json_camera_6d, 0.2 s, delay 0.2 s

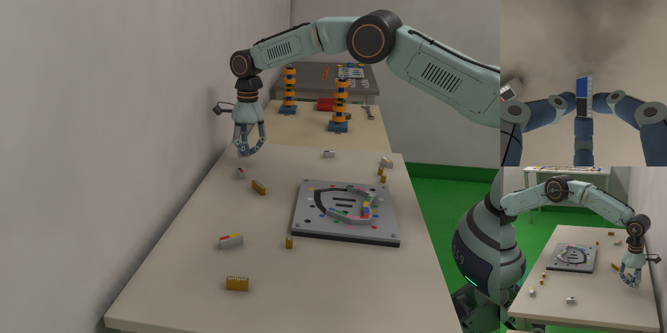R -7 -49 1198, 0 92 40, 69 -29 67, 12, tips 0 -15 146, 12 9 146, -10 6 144. Base. Camera 484, 0 -92 -40
{"arm": {"position": [-0.007, -0.049, 1.198], "rotation": [-0.727, -0.276, 0.629, 0.687, -0.290, 0.666], "gripper": 0.012, "thumb": [0.000, -0.015, 0.146], "index": [0.012, 0.009, 0.146], "middle": [-0.010, 0.006, 0.144]}, "base": [0.000, 0.000, 0.000]}

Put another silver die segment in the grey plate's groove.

{"arm": {"position": [0.031, -0.044, 1.128], "rotation": [-0.958, -0.120, 0.260, 0.286, -0.377, 0.881], "gripper": 0.000, "thumb": [0.000, -0.005, 0.141], "index": [0.002, -0.002, 0.139], "middle": [-0.006, 0.004, 0.142]}, "base": [0.000, 0.000, 0.000]}
